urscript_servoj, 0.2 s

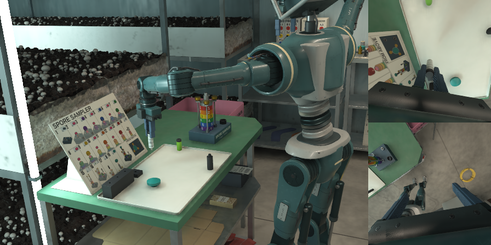R joints -9 126 34 105 -49 98 -147, 354 -325 1316, 0 0 -100, 0 -100 0, 110. L joints 89 66 -102 86 -90 77 -75, 480 424 1002, 1 1 -100, -100 10 -1, 19. Torso joints 505. Base. Camera -866 1485 1653, 69 -64 -34, -69 -72 -6
servoj([-0.1616, 2.2064, 0.5935, 1.8401, -0.8564, 1.7159, -2.5727]) # right
rq_move(0) # right
servoj([1.5596, 1.1450, -1.7759, 1.4945, -1.5725, 1.3497, -1.3153]) # left
rq_move(212) # left
set_torso([0.505])
set_base([0.000, 0.000, 0.0000])

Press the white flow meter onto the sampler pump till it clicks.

servoj([-0.1578, 2.2097, 0.5902, 1.8366, -0.8528, 1.7168, -2.5763]) # right
servoj([1.6317, 1.0663, -1.8037, 1.5538, -1.5474, 1.3864, -1.1019]) # left
rq_move(255) # left
set_torso([0.503])
